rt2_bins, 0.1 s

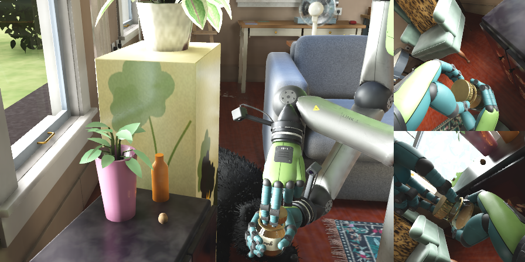R 379 146 6, 17 98 -4, 98 -17 1, 25, tips 14 28 121, 21 71 123, 4 64 123, -13 68 120, -27 85 110. L 378 122 64, 0 1 -100, -25 -97 -1, 45, tips 14 -16 124, 24 -75 126, 7 -77 126, -10 -43 56, -22 -42 51. Camera 523 795 492, 1 -93 -36, -100 -1 0

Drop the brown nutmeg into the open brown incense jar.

0 128 128 128 128 128 128 229 128 128 128 128 128 128 128 128 128 128 128 128 128 128 128 129 128 129 128 128 127 174 128 128 128 128 128 128 128 128 128 128 128 128 128 128 128
